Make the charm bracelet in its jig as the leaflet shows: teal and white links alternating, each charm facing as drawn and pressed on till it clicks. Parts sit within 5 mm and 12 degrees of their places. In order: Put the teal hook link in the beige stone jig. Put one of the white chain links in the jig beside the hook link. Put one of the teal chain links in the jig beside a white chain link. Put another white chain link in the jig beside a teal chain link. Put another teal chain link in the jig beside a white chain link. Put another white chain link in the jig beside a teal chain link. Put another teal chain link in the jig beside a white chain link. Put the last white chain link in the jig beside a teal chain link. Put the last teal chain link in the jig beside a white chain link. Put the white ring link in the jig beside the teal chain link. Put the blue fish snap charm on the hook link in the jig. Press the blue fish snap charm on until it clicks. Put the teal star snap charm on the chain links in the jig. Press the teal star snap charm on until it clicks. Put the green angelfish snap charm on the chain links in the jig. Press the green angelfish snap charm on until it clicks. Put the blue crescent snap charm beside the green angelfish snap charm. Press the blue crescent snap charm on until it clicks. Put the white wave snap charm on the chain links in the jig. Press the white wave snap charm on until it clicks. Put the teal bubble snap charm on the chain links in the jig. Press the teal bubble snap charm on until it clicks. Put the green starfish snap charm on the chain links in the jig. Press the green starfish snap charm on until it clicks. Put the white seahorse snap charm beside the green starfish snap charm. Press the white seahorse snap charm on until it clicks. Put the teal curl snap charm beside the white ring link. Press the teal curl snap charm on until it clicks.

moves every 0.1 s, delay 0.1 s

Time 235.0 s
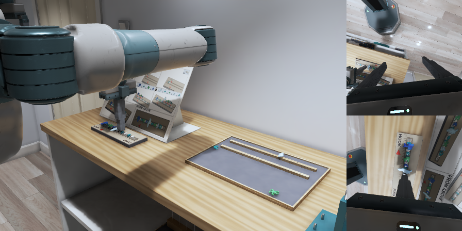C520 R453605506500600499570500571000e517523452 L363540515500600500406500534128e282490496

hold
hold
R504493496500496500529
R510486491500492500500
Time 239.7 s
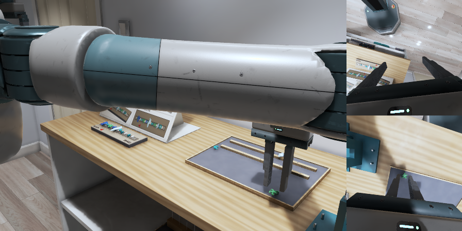C520 R563605412500600500421500562029e550521329 L363539514500600500406500534128e282490496

R499499499
R499501499
R499503499
R499504499
R499505499
R499506499
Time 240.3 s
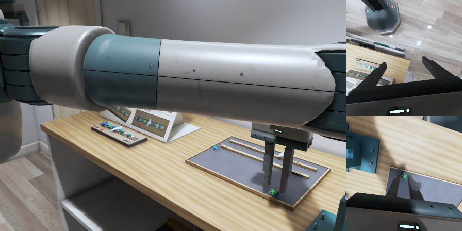C520 R563606412500600500421500561029e550521329 L363539514500600500406500534128e282490496

R499506499
R499504500
R499502500
hold
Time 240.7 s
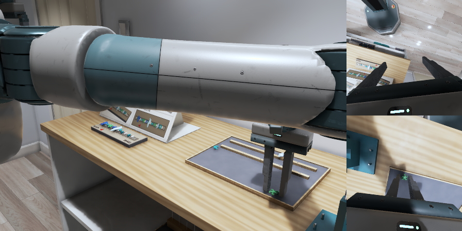C520 R563609412500600500421500561029e550521330 L363539514500600500406500534128e282490496

hold
hold
R499499499500500500471
hold
hold
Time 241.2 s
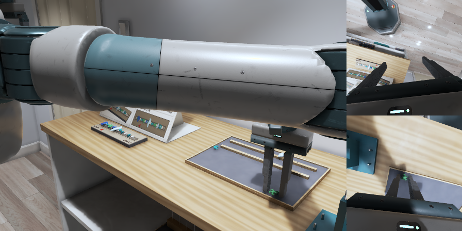C520 R563609412500600500421500561022e550521330 L363539514500600500406500534128e282490496

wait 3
R499491500
R497483501500501500500
R489476507500505500500
R479474515500509500500
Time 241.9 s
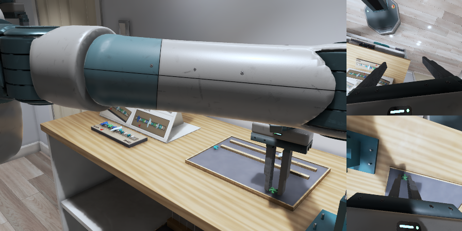C520 R563607412500600500421500562021e550521330 L363539514500600500406500534128e282490496

R466479527500514500500
R457486536500518500500
R450492541500520500500
R448494542500521501500
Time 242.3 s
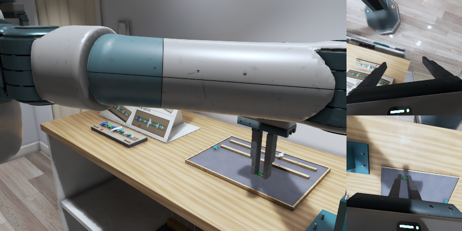C520 R554600420500600500431500573021e552520336 L363539514500600500406500534128e282490496

R447495542500521501500e511496554 Le502500501
R447496542500521501500
R448496542500522500500
R447497542500522500500
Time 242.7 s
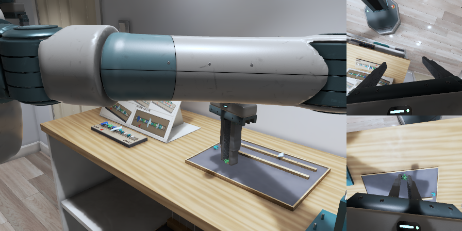C520 R536598435500600500452500587021e556520353 L363539514500600500406500534128e282490496

R447498542501522500500
R447498543501521501500e497496567 Le501502501
R448498543501521501500
R448498543501521501500
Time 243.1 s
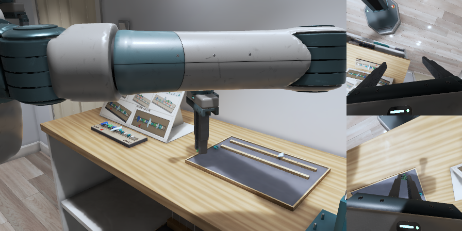C520 R518598450501600499476501597021e557519376 L363539514500600500406500534128e282490496

R448498542501522500500
R447499542501522500500
R448499542500521500500e476499569
R448499542500521500500e473500567
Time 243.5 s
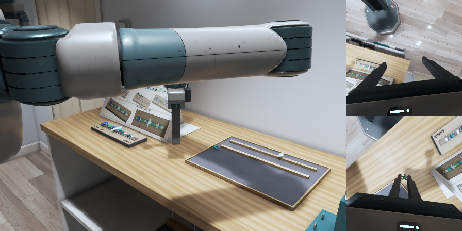C520 R501598465500600500502500600021e552518399 L363539514500600500406500534128e282491496

R448499542501521500500e471499562
R448500542501521500500e468502560
R448501542501521501500e464504558
R448501542501522501500e461502555
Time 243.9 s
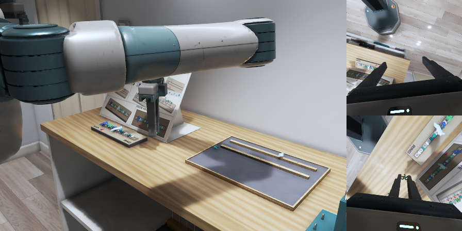C520 R483598481501600499527500596021e542518422 L363540514500600500406500534128e282490496

R449502542501522500500e458505554
R451503540501521500500e457505549
R457506534501521500500
R467508527501520500500
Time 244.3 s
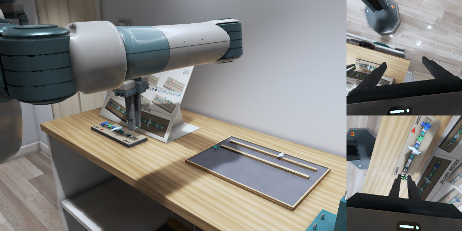C520 R465599496500600499551501586021e528519441 L363540514500600500406500534128e282491496

R480510516501517500500
R490509507501512501500
R497506501501507501500
hold
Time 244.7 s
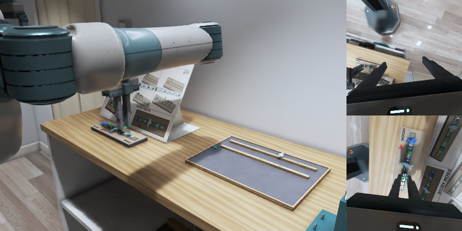C520 R456602503500600499568500574021e520521449 L363540514500600500406500534128e282491496

hold
hold
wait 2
R502500499
hold
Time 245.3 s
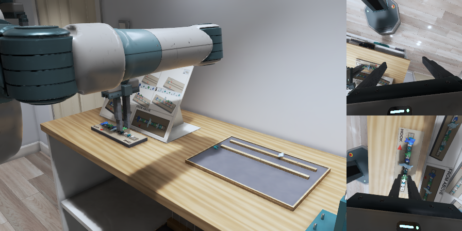C520 R456603503500600500570500572021e520522449 L363540514500600500406500534128e282491496

hold
R501499498
hold
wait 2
R500500499
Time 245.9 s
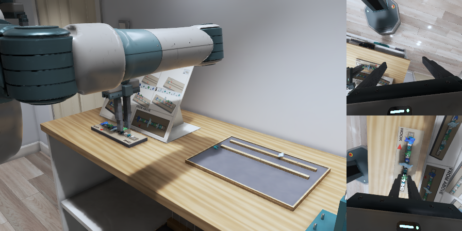C520 R456603503500600500570500572021e520522449 L363540514500600500406500534128e282491496

R500502499
R500504499
R500506499
R500505499
R500504498
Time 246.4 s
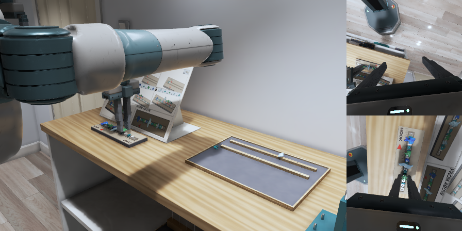C520 R456604503500600500570500572021e520523449 L363540514500600500406500534128e282491496

R501502498
hold
R501500499
hold
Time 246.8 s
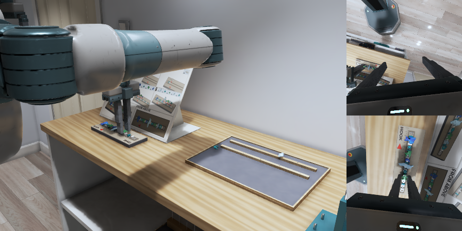C520 R456606503500600500570500572021e520524449 L363540514500600500406500534128e282491496

hold
R500500499500500500510
R500500499500500500508
hold
hold
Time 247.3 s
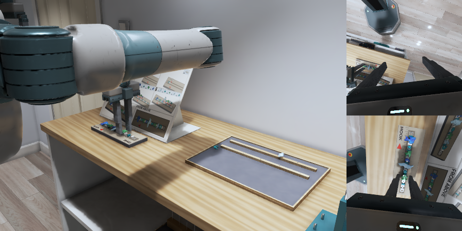C520 R456606503500600500570500572029e520524449 L363540514500600500406500534128e282491496

R501496498
R501493498
R501492499
R500495499
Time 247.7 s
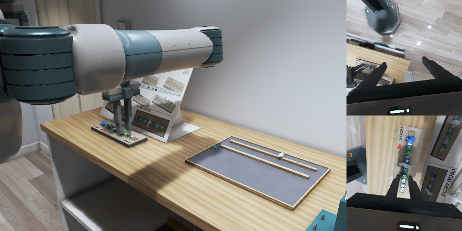C520 R456605503500600500570500572029e520523449 L363540514500600500406500534128e282491496

hold
hold
R500499499500500500471
hold
